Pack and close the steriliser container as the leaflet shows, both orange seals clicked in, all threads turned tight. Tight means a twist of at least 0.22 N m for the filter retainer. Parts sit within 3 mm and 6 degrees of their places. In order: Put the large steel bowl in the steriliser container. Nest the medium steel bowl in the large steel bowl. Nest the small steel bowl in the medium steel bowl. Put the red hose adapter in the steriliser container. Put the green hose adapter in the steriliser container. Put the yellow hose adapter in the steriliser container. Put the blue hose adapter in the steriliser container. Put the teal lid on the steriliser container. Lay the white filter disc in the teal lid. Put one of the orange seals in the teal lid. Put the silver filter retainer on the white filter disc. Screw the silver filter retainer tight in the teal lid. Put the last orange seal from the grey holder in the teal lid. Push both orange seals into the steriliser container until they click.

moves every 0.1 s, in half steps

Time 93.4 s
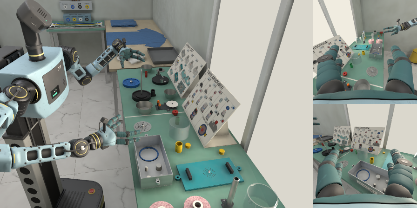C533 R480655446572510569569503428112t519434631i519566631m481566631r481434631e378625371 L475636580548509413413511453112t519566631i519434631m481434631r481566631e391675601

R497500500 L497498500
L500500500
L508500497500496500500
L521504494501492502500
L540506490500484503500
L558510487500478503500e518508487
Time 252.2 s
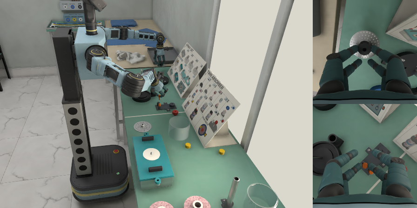C533 R517694590532582547583500444029t518477631i519523631m481514629r481486630e482630492 L516700725500600500551500414023t519519631i519479631m481485630r481515630e440636712

R527448452500540500500 L514456392500534500500
R531452447500546500500 L517468375500536500500
R532454446500546500500 L519472371498536501500
R532452446500546500500 L519472371498536501500
R532452446499546498500 L519472371498534501500
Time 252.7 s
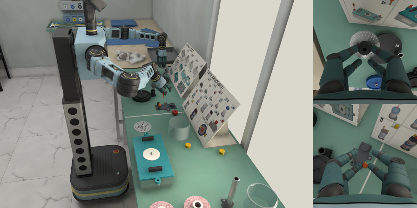C533 R525684578546582534559501419029t518477631i519523631m481514629r481486630e477627487 L520693698500600500525500403023t519519631i519479631m481485630r481515630e444635711

R532454446499546498500 L516474371500534500500
R533452448499546498500 L516474371500534500500
R532454449500546500500 L517474372500536500500
R530456453500542500500 L519472371498536501500
R523464460500536500500 L517474372498534501500
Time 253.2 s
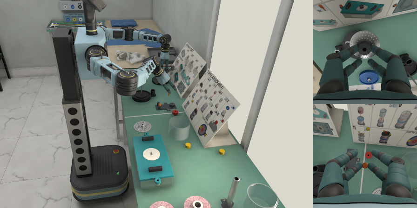C533 R533674566555582517529501404029t518477631i519523631m481514629r481486630e476624485 L525688669500600501499501400023t519519631i519479631m481485630r481515630e454635703

R514476472500524500500 L517472372498534501500
R506486485 L517472372499534498500
R501494494499504498500 L517472372499534498500
R500498500499502498500 L518472374499534498500
L517474375500534500500
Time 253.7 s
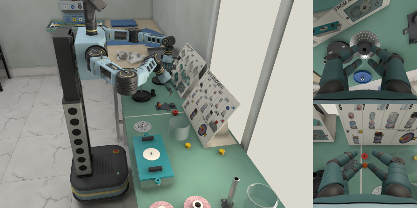C533 R534671563556582512520500402029t518477631i519523631m481514629r481486630e476623485 L529682641500600501473501404023t519519631i519479631m481485630r481515630e466633688

L517474375500536500500
L515476386499532498500
R496498501 L511478407499526498500
L506484438499518498500
L502492469
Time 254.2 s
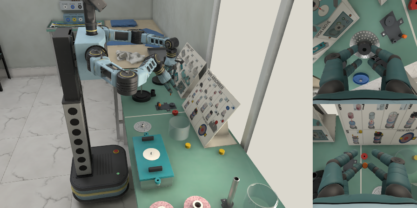C533 R534672563556582512520500402029t518477631i519523631m481514629r481486630e476623486 L532678619500600501454501411023t519519631i519479631m481486630r481515630e474630670

L498496491
hold
hold
hold
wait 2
R497498502 L496500505
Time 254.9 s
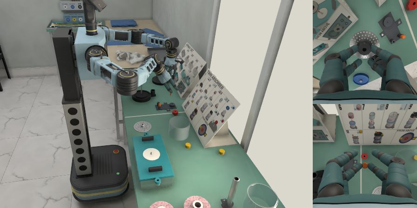C533 R534672563556582512520500402029t518477631i519523631m481514629r481486630e476623486 L532677619500600501453501412023t519519631i519479631m481486630r481515630e474629669

hold
hold
hold
L498498501
hold
hold
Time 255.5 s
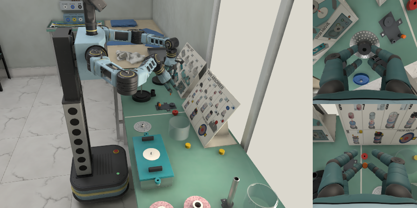C533 R534671563556582512520500402029t518477631i519523631m481514629r481486630e476623486 L532678619500600501453501412023t519519631i519479631m481486630r481515630e474629669

B499497500
B496491500
B493483500
B491476500
B489470500
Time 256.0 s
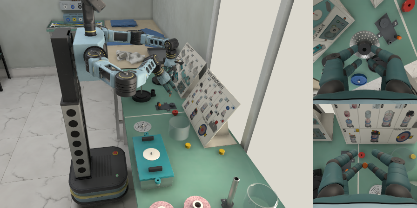C533 R533671558556582511520500402029t518477631i519523631m481514629r481486630e475623479 L531678613500600500453500412023t519519631i519479631m481485630r481515630e473629662

B486464500
B484459500
B482454501
B480449501
R497500500 B478444500
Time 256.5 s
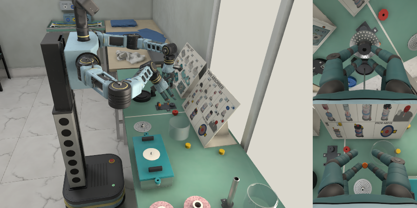C533 R529671533556582512521500402029t518477631i519523631m481514629r481486630e471623455 L527678589500600500453500412023t519519631i519479631m481486630r481515630e469629638

B477441500
B476438500
B475436500
R498498501 B475435500
B474434501
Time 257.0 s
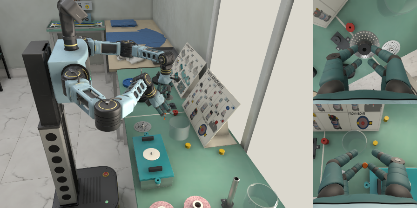C533 R523672498556582512521500402029t518477631i519523631m481514629r481486630e465623420 L521678553500600500453501412023t519519631i519479631m481486630r481515630e463629603

B474434501
B474434501
B475436500
B476438500
B477441500
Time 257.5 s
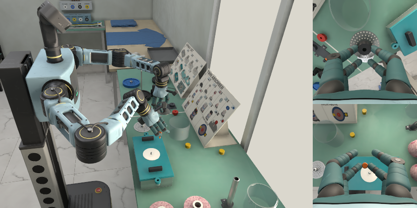C533 R517672461556582512521500402029t518477631i519523631m481514629r481486630e459623383 L515677517500600501453501412023t519519631i519479631m481486630r481515630e457629566

B479444500
B480448500
B482453500
B483458501
B486464501
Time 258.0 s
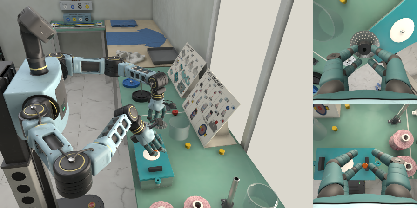C533 R513672433556582512521500402029t518477631i519523631m481514629r481486630e455623355 L510678488500600501453501412023t519519631i519479631m481486630r481515630e452629538

B488470500
B491476500
B493482500
B496489500
hold
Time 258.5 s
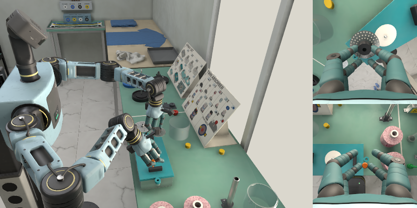C533 R510672420556582512521500402029t518477631i519523631m481514629r481486630e453623342 L508678476500600501453501412023t519519631i519479631m481486630r481515630e450630526

hold
R498500501 L498502504
R500514487 L500514500
R506532468 L501528494
R512554449 L502536493500502500500
